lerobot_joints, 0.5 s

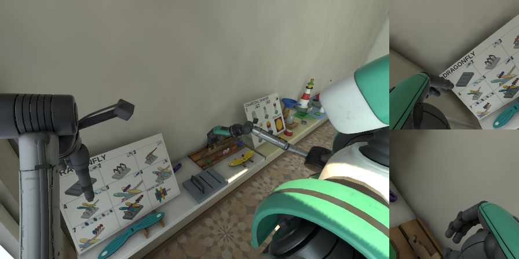R joints 28 34 -23 93 43 -44 -8, 614 -197 919, 36 10 -93, 83 43 36, 13, tips 15 33 124, 24 61 125, 6 61 125, -10 40 66, -21 39 59. L joints 24 70 21 113 74 -101 15, 410 427 1204, 0 0 -100, -100 0 0, 96, tips 15 12 123, 21 -106 124, 4 -106 125, -13 -107 122, -28 -104 102. Torso joints 312. Base. Camera 54 424 1498, 65 -56 -51, -63 -77 4
{"right_j1.pos": 27.5, "right_j2.pos": 33.9, "right_j3.pos": -23.3, "right_j4.pos": 92.5, "right_j5.pos": 42.8, "right_j6.pos": -43.5, "right_j7.pos": -7.9, "right_grip.pos": 14, "right_thumb_x.pos": 15.3, "right_thumb_y.pos": 33.0, "right_thumb_z.pos": 124.5, "right_index_x.pos": 24.2, "right_index_y.pos": 61.2, "right_index_z.pos": 125.2, "right_middle_x.pos": 6.4, "right_middle_y.pos": 61.2, "right_middle_z.pos": 125.4, "right_ring_x.pos": -9.6, "right_ring_y.pos": 40.3, "right_ring_z.pos": 65.6, "right_little_x.pos": -21.5, "right_little_y.pos": 39.3, "right_little_z.pos": 59.4, "left_j1.pos": 24.3, "left_j2.pos": 70.5, "left_j3.pos": 21.4, "left_j4.pos": 113.1, "left_j5.pos": 74.4, "left_j6.pos": -101.2, "left_j7.pos": 15.3, "left_grip.pos": 100, "left_thumb_x.pos": 15.0, "left_thumb_y.pos": 12.0, "left_thumb_z.pos": 123.1, "left_index_x.pos": 21.1, "left_index_y.pos": -105.7, "left_index_z.pos": 124.2, "left_middle_x.pos": 4.0, "left_middle_y.pos": -106.2, "left_middle_z.pos": 125.3, "left_ring_x.pos": -12.6, "left_ring_y.pos": -106.9, "left_ring_z.pos": 121.5, "left_little_x.pos": -28.2, "left_little_y.pos": -104.4, "left_little_z.pos": 102.2, "t1.pos": 312.5, "forward.pos": 0.0, "left.pos": 0.0, "turn_left.pos": 0.0}

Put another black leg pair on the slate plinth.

{"right_j1.pos": 26.1, "right_j2.pos": 26.4, "right_j3.pos": -14.7, "right_j4.pos": 86.3, "right_j5.pos": 20.6, "right_j6.pos": -40.1, "right_j7.pos": 9.1, "right_grip.pos": 14, "right_thumb_x.pos": 15.4, "right_thumb_y.pos": 32.7, "right_thumb_z.pos": 124.5, "right_index_x.pos": 24.2, "right_index_y.pos": 61.5, "right_index_z.pos": 125.1, "right_middle_x.pos": 6.4, "right_middle_y.pos": 60.7, "right_middle_z.pos": 124.9, "right_ring_x.pos": -9.8, "right_ring_y.pos": 40.1, "right_ring_z.pos": 65.4, "right_little_x.pos": -21.4, "right_little_y.pos": 39.0, "right_little_z.pos": 59.5, "left_j1.pos": 24.3, "left_j2.pos": 70.5, "left_j3.pos": 21.4, "left_j4.pos": 113.1, "left_j5.pos": 74.4, "left_j6.pos": -101.2, "left_j7.pos": 15.4, "left_grip.pos": 100, "left_thumb_x.pos": 15.0, "left_thumb_y.pos": 12.0, "left_thumb_z.pos": 123.1, "left_index_x.pos": 21.1, "left_index_y.pos": -105.7, "left_index_z.pos": 124.2, "left_middle_x.pos": 4.0, "left_middle_y.pos": -106.2, "left_middle_z.pos": 125.3, "left_ring_x.pos": -12.6, "left_ring_y.pos": -106.9, "left_ring_z.pos": 121.5, "left_little_x.pos": -28.2, "left_little_y.pos": -104.4, "left_little_z.pos": 102.2, "t1.pos": 312.5, "forward.pos": 0.0, "left.pos": 0.0, "turn_left.pos": 0.0}
